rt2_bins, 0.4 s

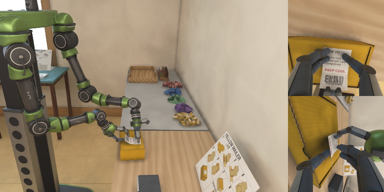R 511 76 939, 86 25 -44, 42 13 90, 21, tips 0 -22 145, 12 15 146, -12 16 146. L 588 98 917, 8 4 -100, 28 -96 -2, 29, tips 0 24 145, 12 -23 146, -12 -23 147. Base. Camera 794 -1104 1739, -13 91 -39, 99 16 3

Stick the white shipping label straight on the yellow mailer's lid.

0 128 128 128 128 128 128 218 128 130 128 128 128 128 128 128 128 128 128 128 128 128 128 192 128 128 128 128 128 128 128 128 129 128 128 128
